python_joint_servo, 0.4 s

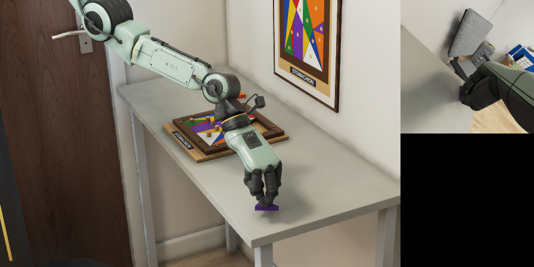R joints 62 35 39 -22 -42 37, 385 -637 51, 0 0 -100, 6 -100 0, 1, tips 20 44 148, 31 62 150, 8 67 150, -14 48 73. Torso joints 802. Base. Camera -303 -1739 834, 40 81 -43, 88 -47 -6
arm.servo_j([1.077, 0.616, 0.686, -0.382, -0.736, 0.641])
arm.gripper.move(0.001)
arm.move_thumb(0.020, 0.044, 0.148)
arm.move_index(0.031, 0.062, 0.150)
arm.move_middle(0.008, 0.067, 0.150)
arm.move_ring(-0.014, 0.048, 0.073)
torso.move(0.802)
base.move(0.000, 0.000, 0.000)

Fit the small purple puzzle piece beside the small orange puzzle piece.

arm.servo_j([1.081, 0.478, 1.013, -0.118, -0.864, 0.201])
arm.gripper.move(0.000)
arm.move_thumb(0.020, 0.051, 0.146)
arm.move_index(0.030, 0.059, 0.149)
arm.move_middle(0.008, 0.063, 0.148)
arm.move_ring(-0.014, 0.050, 0.068)
